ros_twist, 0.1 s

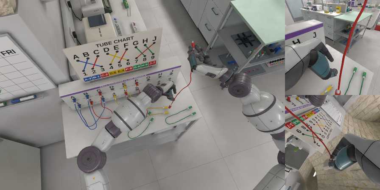R 867 -336 1402, 98 0 17, -1 100 5, 0, tips 21 44 154, 24 72 156, 9 55 81. L 834 -292 1006, -27 -43 -86, -85 53 0, 17, tips 21 -32 153, 23 -84 155, 9 -54 93. Base. Camera 427 47 2002, 42 -13 -90, -29 -96 0

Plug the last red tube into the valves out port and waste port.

right_twist: {linear: {x: 0.000, y: 0.000, z: 0.000}, angular: {x: 0.00, y: 0.00, z: 0.00}}
right_gripper: {position: 0.000}
right_thumb: {thumb_x: 0.000, thumb_y: 0.000, thumb_z: 0.000}
right_index: {index_x: 0.000, index_y: 0.000, index_z: 0.000}
right_middle: {middle_x: 0.000, middle_y: 0.000, middle_z: 0.000}
left_twist: {linear: {x: -0.001, y: 0.000, z: 0.011}, angular: {x: 0.00, y: 0.00, z: 0.00}}
left_gripper: {position: 0.017}
left_thumb: {thumb_x: 0.000, thumb_y: 0.000, thumb_z: 0.000}
left_index: {index_x: 0.000, index_y: 0.000, index_z: 0.000}
left_middle: {middle_x: 0.000, middle_y: 0.000, middle_z: 0.000}
cmd_vel: {linear: {x: 0.000, y: 0.000}, angular: {z: 0.00}}
